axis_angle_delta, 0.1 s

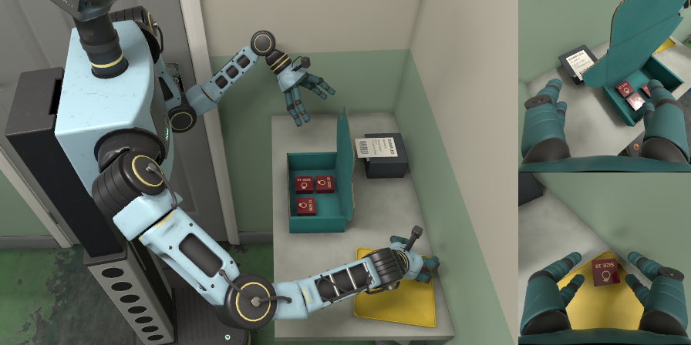R 652 -264 79, 64 37 -68, 57 -81 10, 62, tips 19 -39 131, 19 39 131, -19 39 131, -19 -39 131. L 507 167 217, 53 -55 -65, -72 -69 0, 112, tips 19 66 131, 19 -66 131, -19 -66 131, -19 66 131. Base. Camera 235 -720 1051, 7 63 -77, 98 -17 -5

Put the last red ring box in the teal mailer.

right position: 1.1 0.0 -0.3; rotation: -0.61 -0.27 0.75 2.0; gripper: 6.2; thumb: 0.0 -0.1 0.0; index: 0.0 0.0 0.0; middle: 0.0 0.0 0.0; ring: 0.0 0.0 0.0
left position: 0.0 0.0 0.0; rotation: -0.29 -0.31 -0.91 0.1; thumb: 0.0 0.0 0.0; index: 0.0 0.0 0.0; ring: 0.0 0.0 0.0
base: 0.0 0.0 0.0
